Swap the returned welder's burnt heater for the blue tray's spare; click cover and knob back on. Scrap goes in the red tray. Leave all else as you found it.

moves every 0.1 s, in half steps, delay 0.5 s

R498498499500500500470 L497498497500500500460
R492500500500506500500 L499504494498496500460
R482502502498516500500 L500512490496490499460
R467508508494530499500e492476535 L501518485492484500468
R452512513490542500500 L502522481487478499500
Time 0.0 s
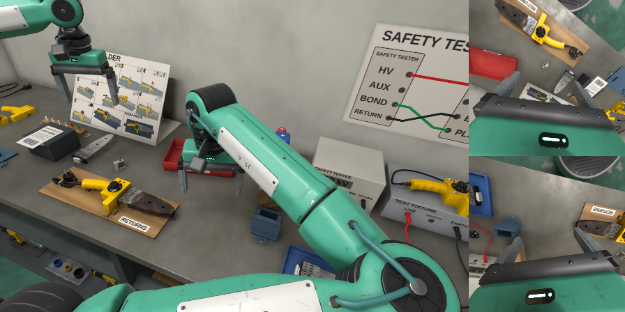C538 R494609357499600500400499501110e547572283 L415582407500600500400500502110e332542364

R443516518490550502500 L503526479485472497500
R436518517491554504500 L505528476485468495500
R434520518489554507500 L505528476483466496500
R435520520489552507500 L505526476482466494500
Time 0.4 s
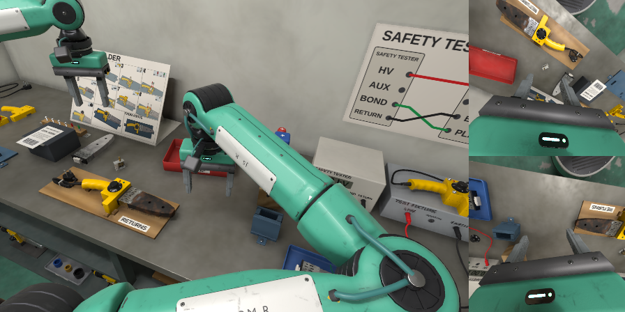C538 R491610357499600499400499509080e547571284 L415584405500600497400500497047e332542364

R433522522492552508500e478486556 L505528478482464494500e485520508
R429522523494552508500 L505528478484464492500
R429522523494554510500 L509530475486466491500
R428522525495554512500 L508532473485466489500
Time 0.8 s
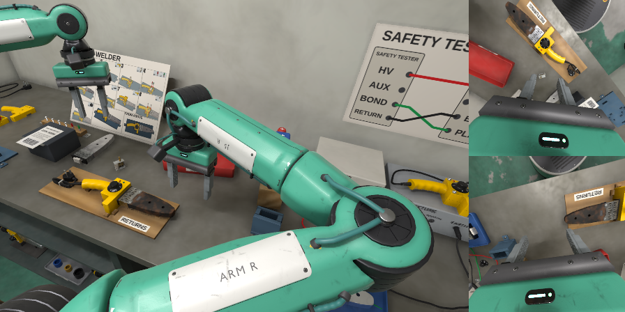C538 R479614361495600492410500544080e544563295 L416590401503599487403500476044e332546366

R430524527495554512500 L508534473485466489500
R432522526496554511500e477490540 L510536473485464487500
R436520523497554513500e481490531 L512538473487464487500
R442518522499552515500 L510538473489466486500
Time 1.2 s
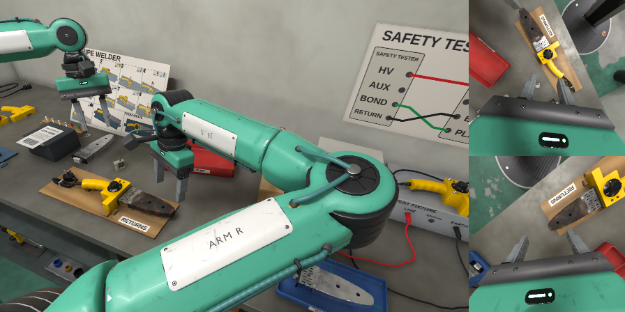C538 R465619366486598488434500575080e539559307 L418597397513596477412500452044e328550367

R449516520501552514500 L511536475488466484500
R455512519501554514500 L511538475488466484500e462526503
R463510517502552516500 L509536477490468486500
R469508516504552518500e506518499 L507534478492470485500
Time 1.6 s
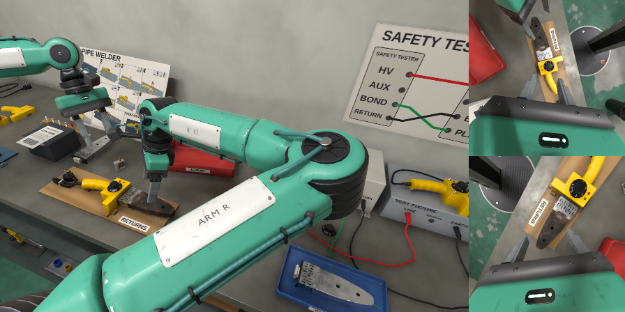C538 R450625372474596491469500595080e534557316 L421605392527592472428500431044e320556369

R478504511504544516500e511522493 L506526482495476489500
R485500508505530511500e505518497 L505520486496484491500
R491498504503516505500 L502512491499490494500
R494500501503508503500 L499506494
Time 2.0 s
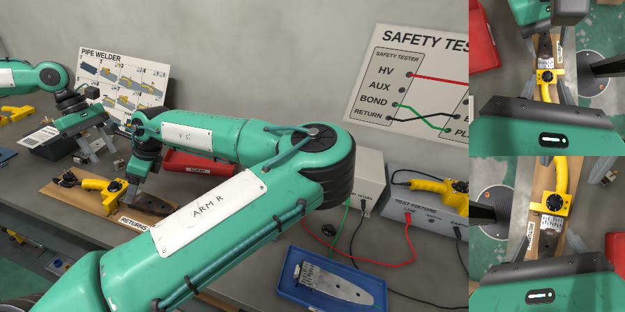C538 R439629377462592505512500599080e532557320 L423614386545585474450500413044e310562370

R498500499500504502500 L499500496
L499500496500500500500
hold
hold
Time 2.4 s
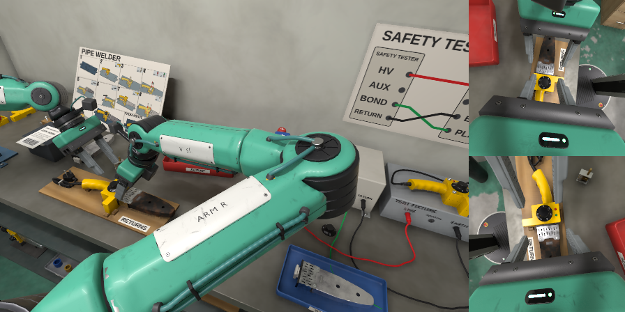C538 R436629379457589516534500594080e534560319 L425619384554581477461500408044e306565370

hold
hold
R497496497
L497496497
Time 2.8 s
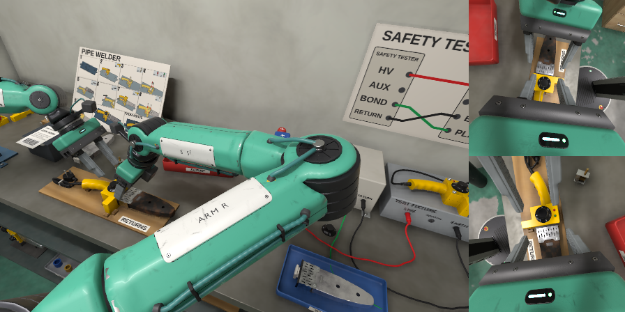C538 R436630380456588517537500593080e534560318 L425620383554581478463500407044e305565370

R495496497
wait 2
R500500498 L498500499
R500512498 L500512498
R500526498 L503526495500502500500
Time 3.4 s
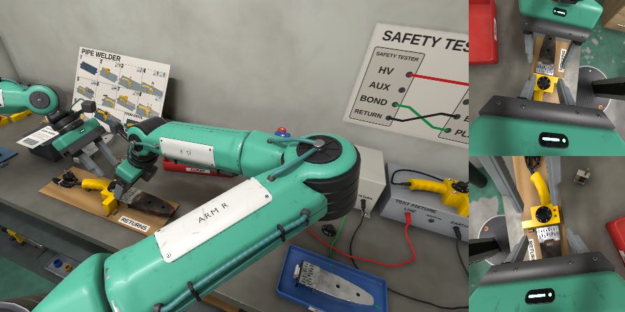C538 R436629379456588517537500593080e534560318 L425619383554581478463500407044e305565370

R498538499 L503540495
R498544499 L503546497
R498540499 L500542498
R498530499e500526510 L498532499
R497516497e503524505 L498518499
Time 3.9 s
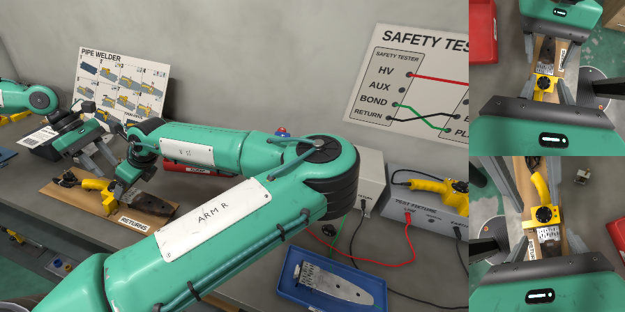C538 R436631379456588517537500593080e534561319 L425621383554581478463500407044e305567370

hold
R500498498
hold
R498498499502500500460 L498498499500500500460
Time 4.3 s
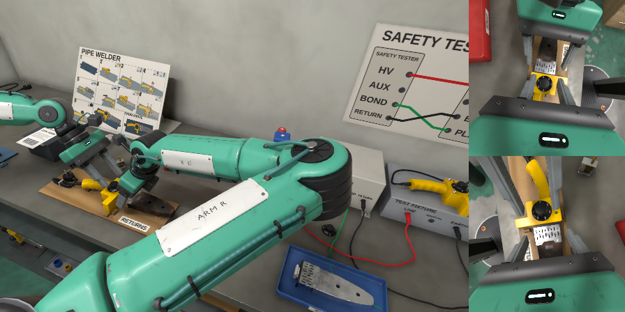C538 R436640380456588517537500593080e534565321 L426630383554581478462500407044e306572371

R498498499502500500460 L498498499500500500460
R500498498500500500460 L499498496500500498463
R500498498500500500490
R500500498500500500490
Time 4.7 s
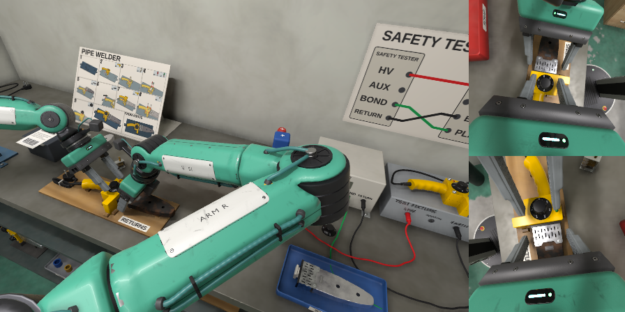C538 R436641379456588517537500593080e534567321 L426632383554581478462500407044e306572371

R498508499500500500490 L499496496
R498516499 L497494497
R500518498 L497486497
L497476497500502500500
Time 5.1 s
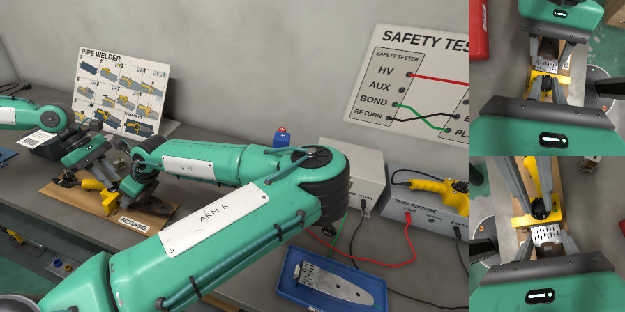C538 R436641380456588517537500593056e534567321 L426632383555581478462500407021e306573371

L493470496e497480497
L484476493e486482495
L460484487
L437494478
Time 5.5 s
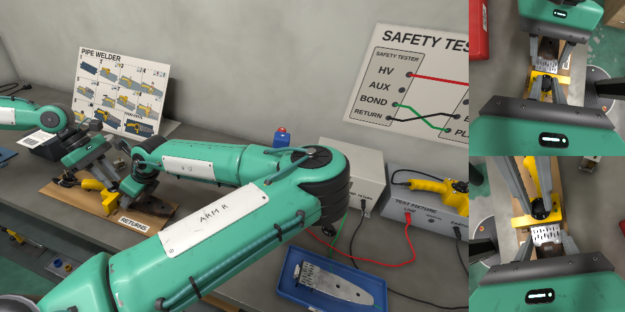C538 R436641380456588518537500593056e534567321 L426632383555581478462500407021e306573371

L429506476
L433518477
L455542484
L477562491e487528499
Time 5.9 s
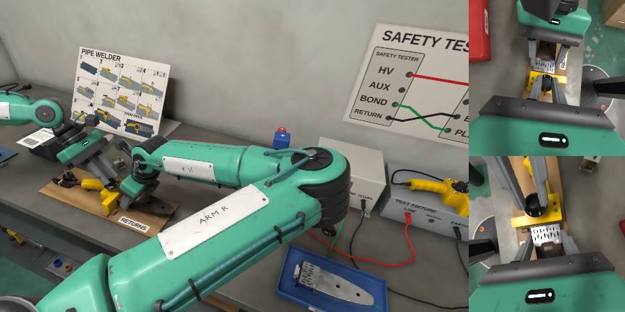C538 R436641380456588518537500593056e534567321 L424627382554581477462500408021e305569371

L493560497
R499518496 L498548499
L500532500
L500520500
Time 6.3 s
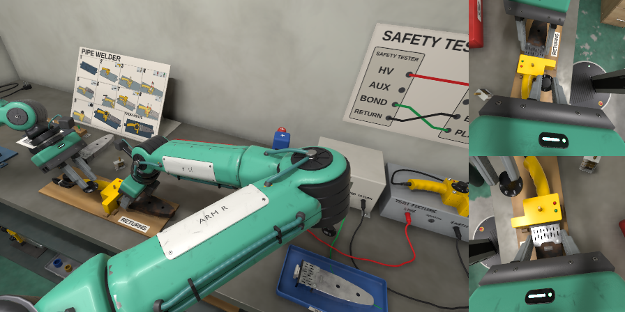C538 R436641380456588518537500593056e534567321 L409630377555581478462500408021e289571367

L500510498
L500502498
hold
hold
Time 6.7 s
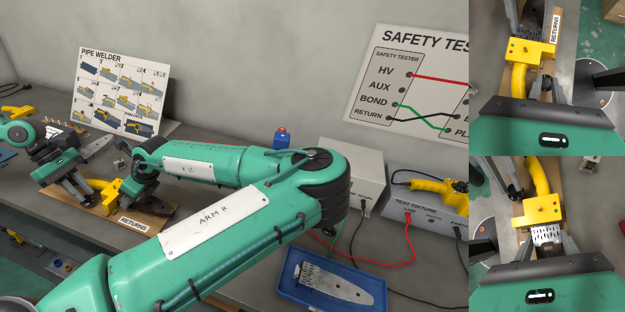C538 R436641380456588518537500593056e534567321 L408640376554581477461500408021e289575367

L500498498500500500510
L500496498
L500494498
L500492500
L500486500
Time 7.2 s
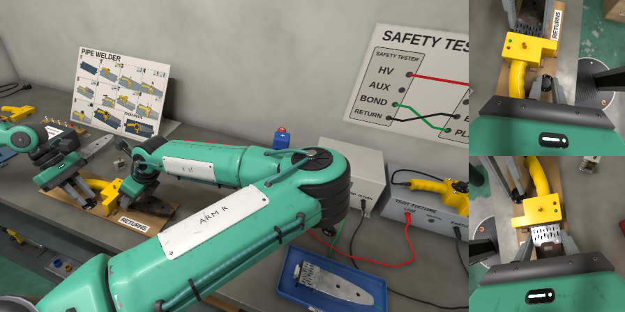C538 R436641380456588518537500593056e534567321 L408643376555581477462500408021e289577367

L500476500
L502462500
L507452503
L509456502
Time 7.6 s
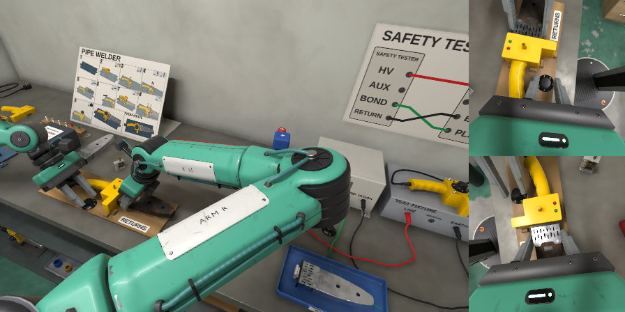C538 R436641380456588518537500593056e534567321 L408643376555581477462500408031e289577367

L506470501e508480500
L504484501e506488501
hold
hold
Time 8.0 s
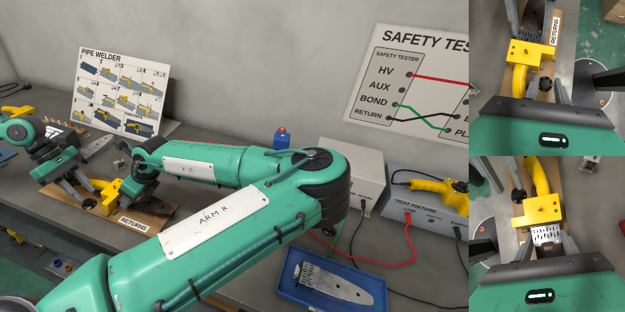C538 R436641380456588518537500593056e534567321 L409635376555581478462500408031e289573367

hold
hold
hold
L500500500
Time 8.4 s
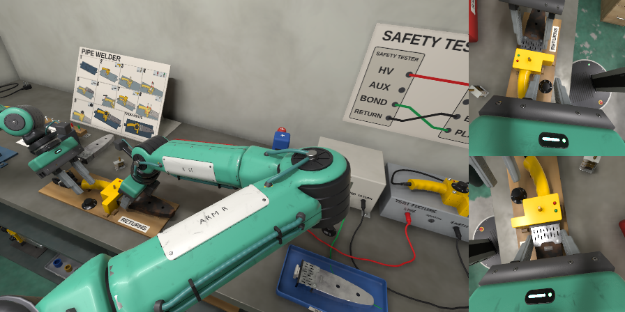C538 R436641380456588518537500593056e534567321 L410631377554581477462500408031e290570367

hold
L500500500
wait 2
L509498504500500500540
L519498512500500500540
L534496521500500500540
L545496526500500500530
L548502528
L540512523
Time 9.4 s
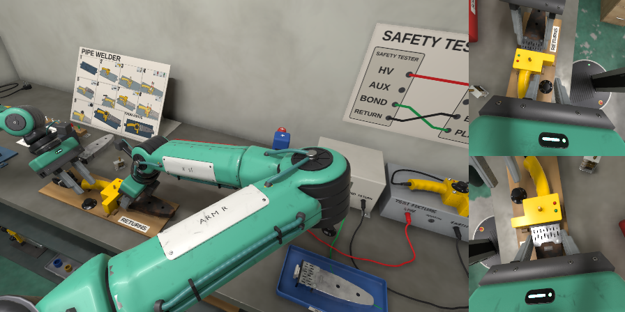C538 R436641380456588518537500593056e534567321 L410631377555581477462500408035e291571367

L526526516
L512536507
L503534503
L500526500e509506502
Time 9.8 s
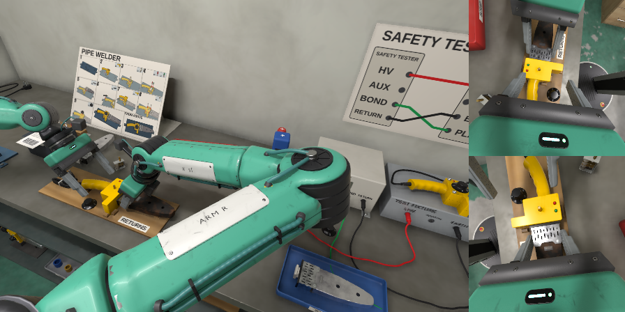C538 R436641380456588518537500593056e534567321 L419631383554581477461500408086e300572370

L500514498e504502501
hold
hold
hold
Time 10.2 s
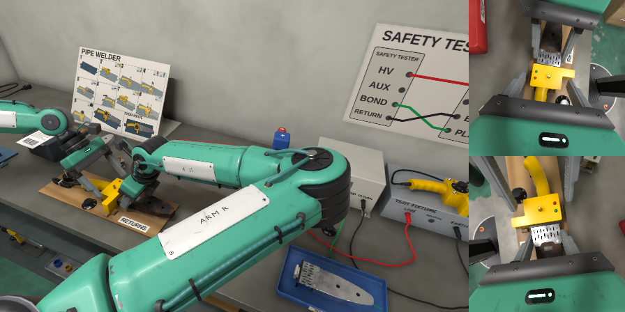C538 R436641380456588518537500593056e534567321 L423637385554581477462500408086e304576371

L498498500500500500460
L498498500500500500460
L500498500500500500460
L500498500500500500490
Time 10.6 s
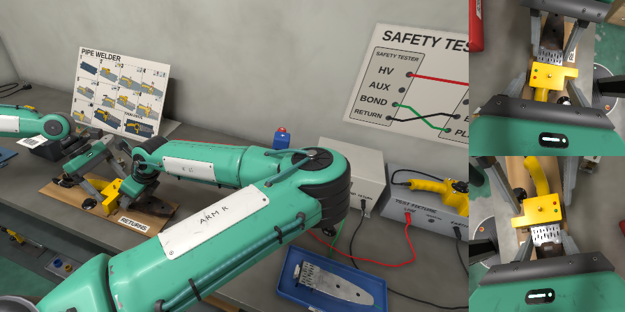C538 R436641380456588518537500593056e534567321 L423640385554581477462500408086e305577372

L500498500500500500490
L500490500500500500490
L500482500
L500470500
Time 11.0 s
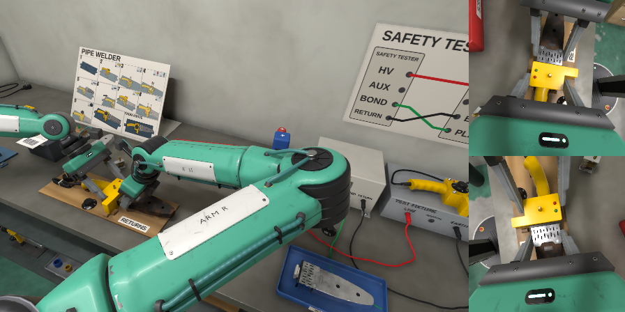C538 R436641380456588518537500593056e534567321 L423639385554581477461500408067e305577372

L498462499
L498462499
L494456501
R499512496 L479458507
R500508498 L464468513
R498504499 L445482521
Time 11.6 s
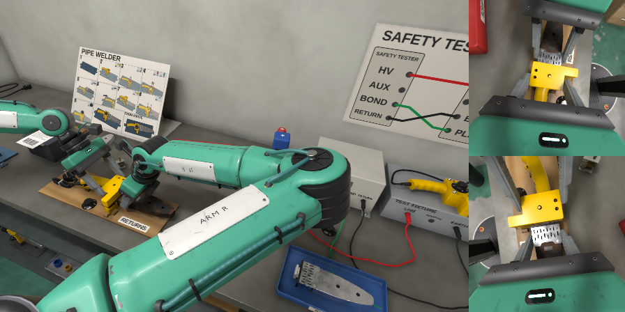C538 R436641380456588518537500593056e534567321 L423635385554581477462500408067e305575371

R498498499 L436492523e452498487
L445498519e460500489
L463498511
R499498496 L482500504
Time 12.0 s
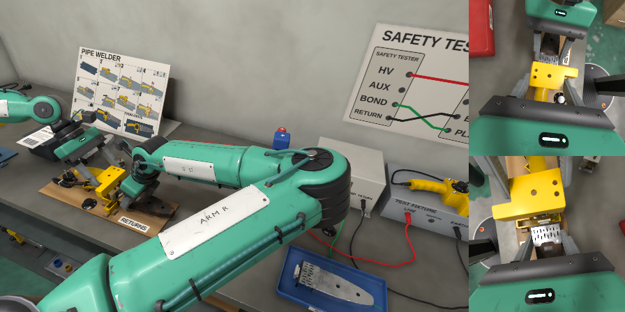C538 R436641380455588518537500593056e535567321 L419627387554581477462500408067e301571370

hold
hold
hold
hold
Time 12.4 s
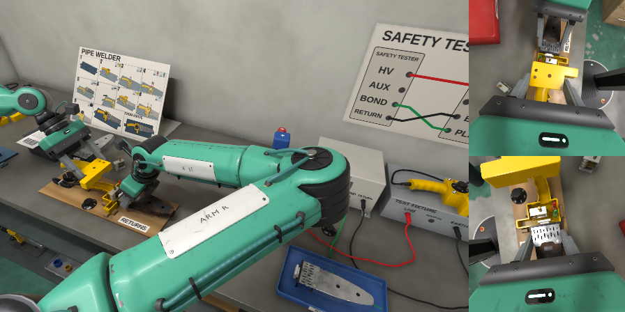C538 R436641380456588518537500593056e534567321 L409626391554581477461500408067e293571368

hold
L497498497
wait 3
R500488498
R500478498
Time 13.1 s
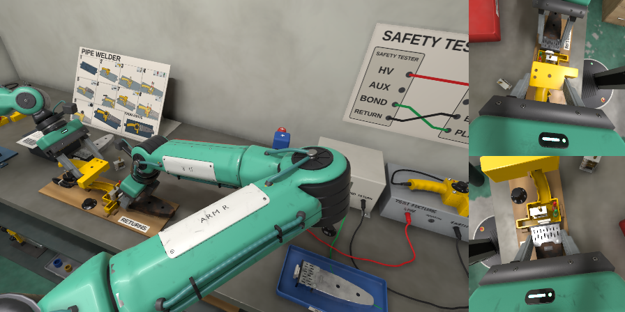C538 R436641380456588518537500593056e534567321 L408626391554581477461500408067e292571368

R498468499
R498460499500502498500
R501446504
R505434511500502500500
R515424536500498500500e497476497
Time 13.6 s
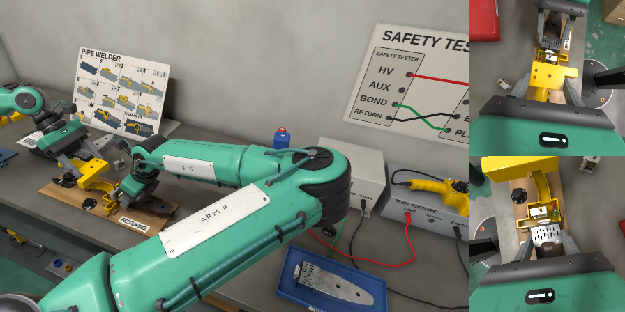C538 R436640380456588518537500593056e534567320 L408626391554581477461500408067e292571368

R527420561500490500500e490476509
R538434583500484500500e485488522
R549460593500484500500e481500533
R558486599502486500500e477506540
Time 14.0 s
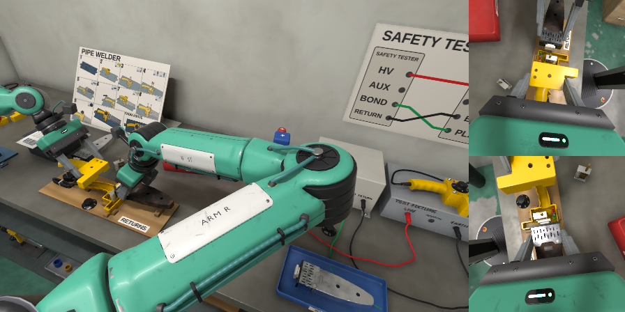C538 R436629381457588518538500592056e535564318 L408626391554581477461500408067e292571368

R562508596502488500500
R564526596502488500500
R561540592501488498500
R558556587500488498500
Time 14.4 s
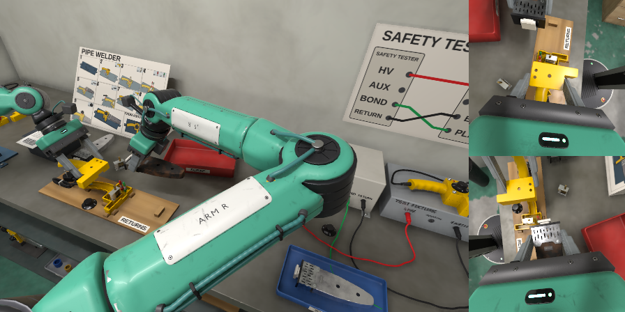C538 R444617397455588513529500596056e532561322 L408626391554581477462500408067e292571368

R553568578500488498500
R542578558501490498500e464538550
R528578539501492498500e470536538
R513560520e479530525
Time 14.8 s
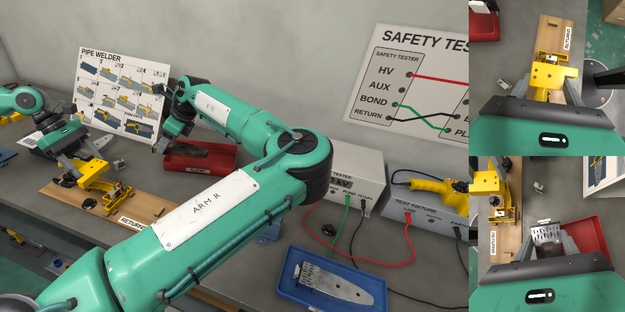C538 R458621418453588509520500598056e527566331 L408626391554581477461500408067e292571368

R503544505501498498500e488526517
R500528498e493520512
R499520496e495512505
R500510498500500500500e493504506
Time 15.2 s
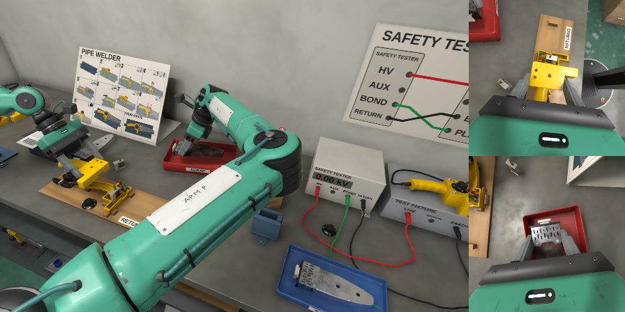C538 R467637432453588506512500599056e521573340 L408626391554581477461500408067e292571367

hold
hold
hold
R500500498500500498518
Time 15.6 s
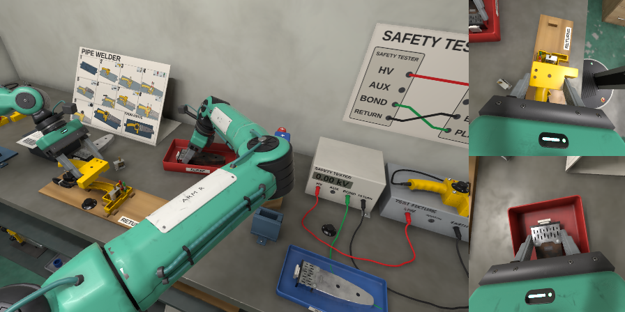C538 R468645433453588506511499599056e520577342 L408626391554581477461500408067e292571367

R500498498
R497494497
R497488497
R499478496
R500466498
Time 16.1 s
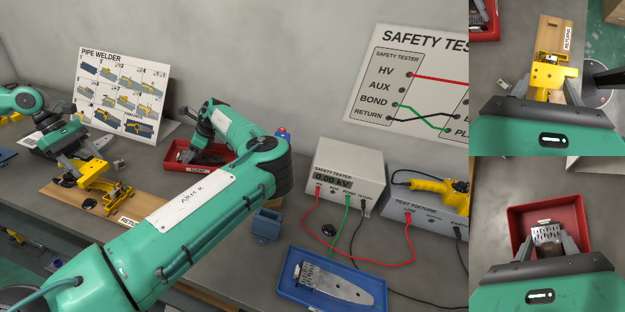C538 R468645433452588506510499599056e520577342 L408626391554581477461500408067e292571367

R499450496
R504438489500500498500
R516432463499502496500
R532434437499504496500
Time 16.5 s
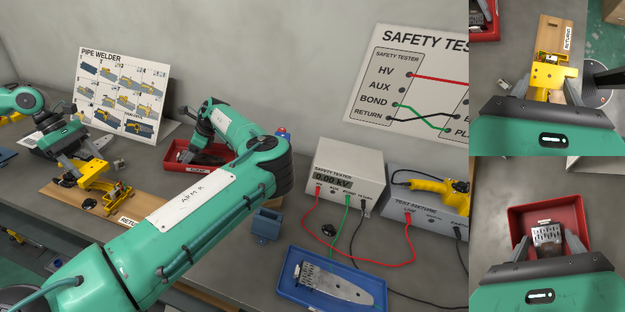C538 R468644433453588505510499599074e520576342 L408626391554581477461500408067e292571368

R546440415499506494500
R555446401499508494500e559480410
R556454396499508494500e557488402
R557458394499506494500e553502401
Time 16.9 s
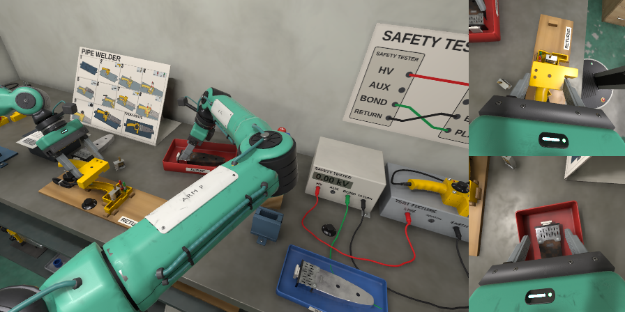C538 R469633431454588505511499599074e523571338 L408626391554581477461500408067e292571367

R559462394499506494500e546514401
R561464391497508495500e542522398
R561468391497508495500
R561472393497506495500
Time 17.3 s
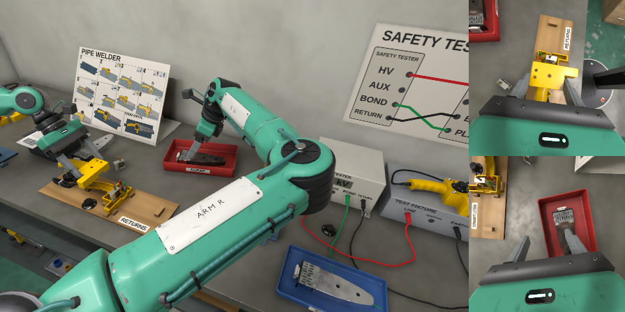C538 R477623416457590507515499599074e532567324 L408626391554581477461500408067e292571367

R564476390497506495500
R566480390497506495500
R567486394497506495500
R570494395497508495500
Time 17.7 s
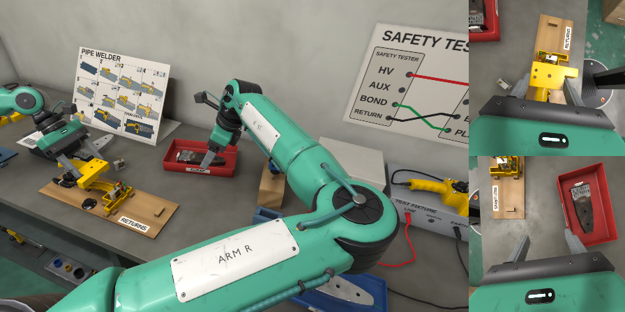C538 R490615394461592509521499598074e543570301 L408626391554581477461500408067e292571368

R575508398497508495500e493566411
R579520401496506493500e487568419
R583534408496506493500
R583546417497506495500e479540421
